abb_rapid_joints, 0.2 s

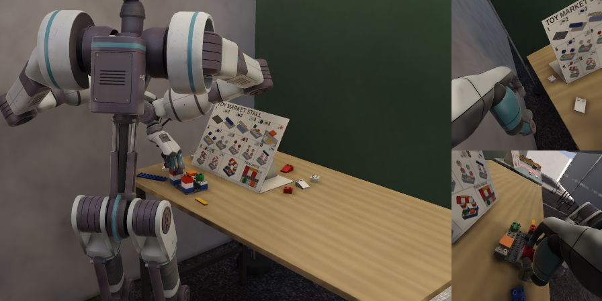R joints 89 17 -110 105 92 -100 -127, 424 -22 51, 7 -10 -99, -75 -66 2, 16, tips 25 33 133, 26 83 136, 9 56 79. L joints 58 44 -45 101 64 -66 3, 703 163 173, -10 -7 -99, -77 63 3, 24, tips 24 -27 133, 25 -89 135, 9 -55 92. Torso joints 523. Base. Camera -1552 -538 826, 94 15 -32, 16 -99 0
T_ROB_R: MoveAbsJ [89.0,17.3,-109.7,104.8,92.2,-100.0,-126.8], vmax, fine, tool0;
T_ROB_R: g_MoveTo 15.9;
T_ROB_R: Set_thumb [24.5,32.8,133.0];
T_ROB_R: Set_index [25.8,82.7,135.8];
T_ROB_R: Set_middle [8.7,55.5,78.5];
T_ROB_L: MoveAbsJ [58.1,44.3,-44.9,101.3,64.4,-66.5,2.7], vmax, fine, tool0;
T_ROB_L: g_MoveTo 23.8;
T_ROB_L: Set_thumb [23.9,-27.3,133.2];
T_ROB_L: Set_index [25.2,-88.5,134.9];
T_ROB_L: Set_middle [8.8,-54.6,92.5];
Set_torso [523.1];
Set_base [0.0,0.0,0.0];

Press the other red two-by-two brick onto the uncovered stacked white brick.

T_ROB_R: MoveAbsJ [89.4,17.9,-109.2,105.7,93.0,-100.3,-125.9], vmax, fine, tool0;
T_ROB_R: g_MoveTo 19.6;
T_ROB_R: Set_thumb [24.6,28.9,132.0];
T_ROB_R: Set_index [25.3,86.2,134.8];
T_ROB_R: Set_middle [8.7,55.1,79.2];
T_ROB_L: MoveAbsJ [58.0,44.3,-44.9,101.3,64.4,-66.4,2.7], vmax, fine, tool0;
T_ROB_L: g_MoveTo 24.0;
T_ROB_L: Set_thumb [24.3,-27.5,133.6];
T_ROB_L: Set_index [25.1,-88.9,134.8];
